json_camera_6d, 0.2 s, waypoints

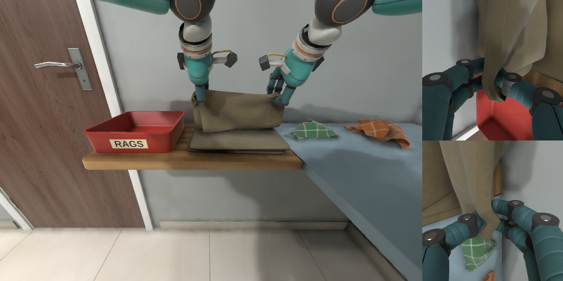R 187 -131 416, 0 31 95, -1 -95 31, 0, tips 0 -13 144, 12 5 145, -12 3 146. L -27 -136 415, 1 30 95, 1 95 -30, 1, tips 0 7 144, 12 -11 147, -12 -11 147. Base. Head 0 25. Camera 167, 0 -91 -42
{"right": {"position": [0.187, -0.131, 0.416], "rotation": [-1.000, 0.009, -0.002, -0.009, -0.952, 0.305], "gripper": 0.000, "thumb": [0.000, -0.013, 0.144], "index": [0.012, 0.005, 0.145], "middle": [-0.012, 0.003, 0.146]}, "left": {"position": [-0.027, -0.136, 0.415], "rotation": [1.000, -0.012, -0.004, 0.010, 0.953, -0.303], "gripper": 0.001, "thumb": [0.000, 0.007, 0.144], "index": [0.012, -0.011, 0.147], "middle": [-0.012, -0.011, 0.147]}, "base": [0.000, 0.000, 0.000], "head": [-0.001, 0.437]}

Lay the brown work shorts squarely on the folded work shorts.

{"right": {"position": [0.188, -0.116, 0.411], "rotation": [-1.000, 0.010, -0.003, -0.010, -0.952, 0.305], "gripper": 0.000, "thumb": [0.000, 0.013, 0.129], "index": [0.012, -0.013, 0.135], "middle": [-0.012, -0.019, 0.134]}, "left": {"position": [-0.027, -0.121, 0.410], "rotation": [1.000, -0.012, 0.006, 0.013, 0.958, -0.288], "gripper": 0.000, "thumb": [0.000, -0.019, 0.128], "index": [0.012, 0.012, 0.135], "middle": [-0.012, 0.011, 0.135]}, "base": [0.000, 0.000, 0.001], "head": [0.001, 0.437]}
